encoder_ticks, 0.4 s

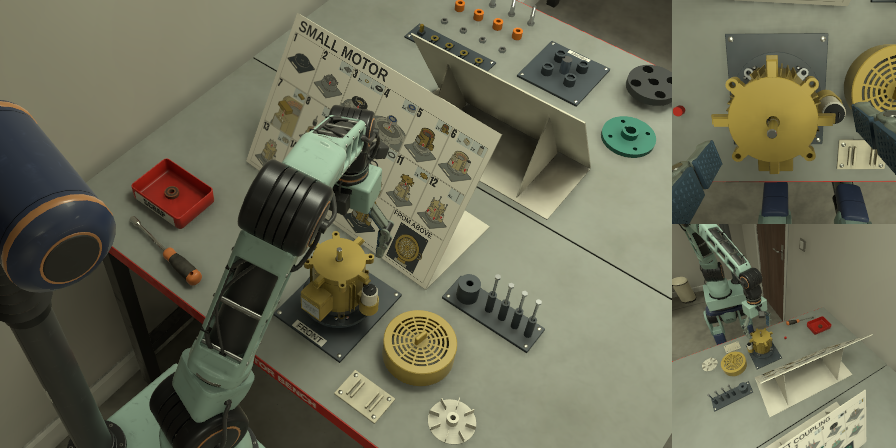R joints 13 23 36 106 -16 56 11, 472 128 224, 1 0 -100, 33 -94 0, 116. Torso joints 427. Base. Camera -235 -498 1458, 45 42 -78, 69 -72 1
2192,2313,2452,3252,1862,2680,2169,116,427,0,0,2048

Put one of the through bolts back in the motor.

2211,2389,2351,3100,1874,2745,2397,76,428,0,0,2048
